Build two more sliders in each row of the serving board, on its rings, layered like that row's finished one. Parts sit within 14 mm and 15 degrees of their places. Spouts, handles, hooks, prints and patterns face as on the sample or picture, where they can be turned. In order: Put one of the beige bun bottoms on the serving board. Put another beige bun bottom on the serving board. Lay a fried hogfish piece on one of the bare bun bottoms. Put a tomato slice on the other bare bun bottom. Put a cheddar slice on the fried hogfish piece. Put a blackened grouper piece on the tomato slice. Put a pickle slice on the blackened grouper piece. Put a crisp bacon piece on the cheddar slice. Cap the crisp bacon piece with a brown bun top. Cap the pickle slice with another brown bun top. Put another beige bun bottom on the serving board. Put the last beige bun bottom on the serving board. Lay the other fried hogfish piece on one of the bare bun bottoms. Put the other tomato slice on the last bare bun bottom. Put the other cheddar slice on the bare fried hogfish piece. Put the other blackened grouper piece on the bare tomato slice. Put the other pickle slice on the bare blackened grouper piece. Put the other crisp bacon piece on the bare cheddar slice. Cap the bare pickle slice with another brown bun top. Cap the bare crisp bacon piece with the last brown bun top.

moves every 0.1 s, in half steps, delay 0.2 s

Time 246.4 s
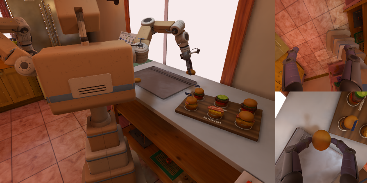C529 R592605495531594487462500408050t500468646i500534647e526532528 L325591498500600500597500525126t500575646i500426647e313511445

R554490406500498500500
R551498405
R550508402499498498500
R549518400
R545524402
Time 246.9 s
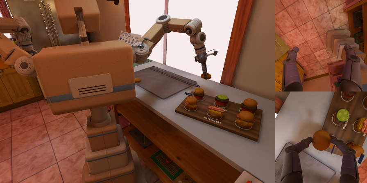C529 R607603470531594488463500407050t500468646i500534646e549530512 L325591498500600500597500525126t500575646i500426647e313511445

R539530412501498497500
R533536421
R523536442
R514532464499500498500
R506522481
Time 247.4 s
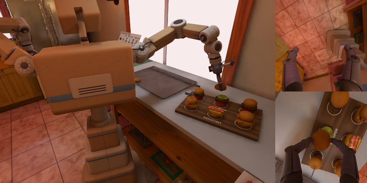C529 R618612447531594488464500407050t500468646i500534646e565538494 L326591498500600500597500525126t500575646i500426647e313511446

R501508493
hold
hold
hold
hold
